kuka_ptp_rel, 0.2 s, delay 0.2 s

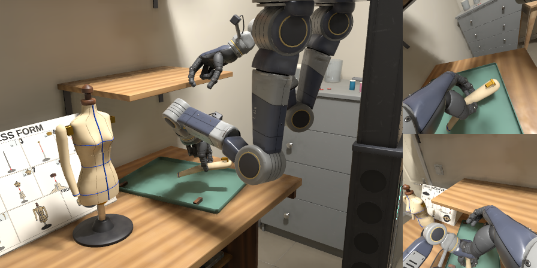R joints -39 22 1 129 -4 -99 49, 384 56 358, 8 59 -81, 100 -4 7, 46, tips 15 17 124, 23 77 125, 6 78 125, -10 40 66, -22 39 60. L joints 48 12 -61 94 47 -84 -48, 375 53 93, -19 -9 -98, -37 93 -1, 20, tips 15 -28 124, 24 -64 126, 7 -63 125, -10 -43 56, -22 -42 51. Torso joints 699. Base. Camera -227 1043 560, 51 -81 -30, -85 -52 -3

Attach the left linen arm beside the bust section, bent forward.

R: PTP_REL {A1 2.51, A2 -8.82, A3 2.27, A4 -1.24, A5 5.48, A6 7.25, A7 -0.84}
L: PTP_REL {A1 1.22, A2 -1.38, A3 1.73, A4 1.74, A5 -0.91, A6 -1.56, A7 6.26}
L: GRIP(5.3)
